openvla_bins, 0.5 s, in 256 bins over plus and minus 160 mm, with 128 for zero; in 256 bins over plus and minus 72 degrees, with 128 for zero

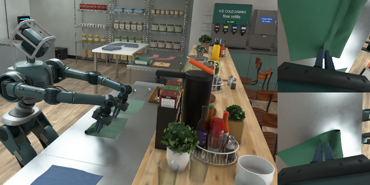R -247 224 1562, -38 84 39, -88 -46 14, 9. L -162 156 1775, -39 83 39, -88 -46 12, 7. Base. Camera 749, 4 -95 -32

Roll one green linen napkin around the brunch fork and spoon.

129 129 128 128 128 128 60 129 128 128 128 128 128 60 128 128 128
